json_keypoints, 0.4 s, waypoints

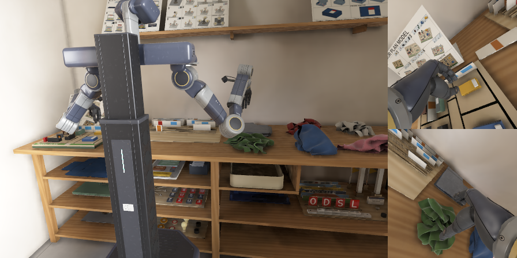R 352 -462 223, 0 0 -100, 100 0 0, 96, tips 15 -12 123, 21 106 124, 4 106 125, -13 107 122, -28 104 102. L 469 500 119, 3 3 -100, -100 -8 -4, 15, tips 15 -32 125, 24 -62 126, 6 -62 125, -10 -40 66, -21 -39 60. Base. Camera -1003 -441 477, 95 17 -26, 17 -98 -3
{"right": {"points": [351.9, -461.6, 343.2, 293.6, -461.6, 223.3, 409.6, -461.6, 223.0], "thumb": [15.0, -12.0, 123.1], "index": [21.1, 105.7, 124.2], "middle": [4.0, 106.3, 125.3], "ring": [-12.5, 106.7, 121.6], "little": [-28.1, 104.4, 102.2]}, "left": {"points": [465.2, 496.0, 238.8, 451.9, 498.2, 118.3, 486.3, 501.1, 119.6], "thumb": [15.0, -32.1, 124.7], "index": [23.7, -61.6, 125.6], "middle": [6.0, -61.7, 125.2], "ring": [-9.7, -40.2, 65.8], "little": [-21.4, -38.8, 59.8]}, "base": [0.0, 0.0, 0.000]}

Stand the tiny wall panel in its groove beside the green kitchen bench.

{"right": {"points": [351.9, -461.8, 343.1, 293.6, -461.8, 223.2, 409.6, -461.8, 222.9]}, "left": {"points": [509.2, 359.6, 238.7, 494.1, 360.9, 118.5, 528.5, 362.4, 119.1], "thumb": [15.1, -32.0, 124.7], "index": [23.7, -61.7, 125.6], "middle": [6.0, -61.5, 126.0], "ring": [-9.7, -40.1, 65.8], "little": [-21.2, -38.8, 59.9]}, "base": [0.0, 0.1, 0.000]}
